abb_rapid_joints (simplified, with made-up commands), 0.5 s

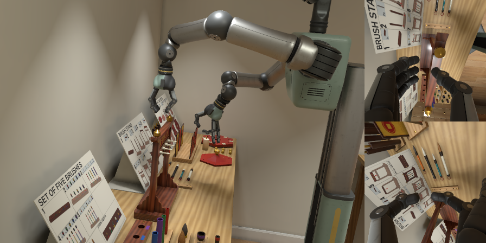R joints 24 56 -41 125 -71 -54 -33, 483 -260 243, 50 0 -87, -81 34 -47, 20, tips 0 -20 129, 23 103 129, 0 18 131, -23 98 133. L joints 106 1 -116 62 -74 25 153, 629 16 391, 2 0 -100, -100 -2 -2, 24, tips 0 22 145, 23 -20 146, 0 -20 146, -23 -20 146. Torso joints 928. Base. Camera 328 1522 743, 13 -96 -25, -98 -16 9
T_ROB_R: MoveAbsJ [24.5,56.5,-41.1,125.3,-71.3,-53.9,-32.9], v10, fine, tool0;
T_ROB_R: g_MoveTo 19.9;
T_ROB_R: Set_thumb [0.0,-19.6,128.8];
T_ROB_R: Set_index [23.0,102.6,128.8];
T_ROB_R: Set_middle [0.0,18.0,130.6];
T_ROB_R: Set_ring [-23.0,98.1,133.1];
T_ROB_L: MoveAbsJ [106.4,0.5,-115.6,62.5,-74.0,24.9,153.2], v10, fine, tool0;
T_ROB_L: g_MoveTo 24.0;
T_ROB_L: Set_thumb [0.0,21.6,144.6];
T_ROB_L: Set_index [23.0,-20.2,146.1];
T_ROB_L: Set_middle [0.0,-20.2,146.1];
T_ROB_L: Set_ring [-23.0,-20.3,146.3];
Set_torso [928.0];
Set_base [0.0,0.0,0.0];

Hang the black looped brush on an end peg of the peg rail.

T_ROB_R: MoveAbsJ [24.7,56.2,-41.2,125.5,-71.9,-54.1,-32.2], v300, fine, tool0;
T_ROB_R: g_MoveTo 20.2;
T_ROB_R: Set_thumb [0.0,-19.2,128.9];
T_ROB_R: Set_index [23.0,102.3,129.1];
T_ROB_R: Set_middle [0.0,18.3,130.4];
T_ROB_R: Set_ring [-23.0,102.7,128.6];
T_ROB_L: MoveAbsJ [106.5,1.1,-115.4,63.1,-73.9,24.7,153.3], v300, fine, tool0;
T_ROB_L: g_MoveTo 24.3;
T_ROB_L: Set_thumb [0.0,21.2,144.6];
T_ROB_L: Set_index [23.0,-20.2,146.0];
T_ROB_L: Set_middle [0.0,-19.7,145.8];
T_ROB_L: Set_ring [-23.0,-20.4,146.2];
Set_base [40.2,-129.6,0.0];
